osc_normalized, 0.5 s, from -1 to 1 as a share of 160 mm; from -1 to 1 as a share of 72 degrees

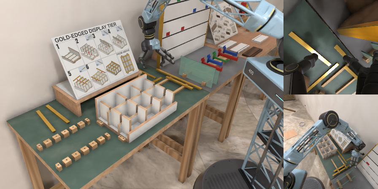R 481 -594 66, -18 2 -98, -98 13 18, 80, tips 0 -53 176, 30 125 157, 0 50 178, -30 122 159. Base. Camera 794 799 768, -15 -82 -55, -99 15 3

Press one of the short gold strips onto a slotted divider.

[0.013, -0.001, -0.140, 0.006, -0.003, 0.000, -0.04, 0.000, 0.000, 0.000, 0.000, 0.000, 0.000, 0.000, 0.000, 0.000, 0.000, 0.006, -0.007, 0.000, 0.000, 0.000]
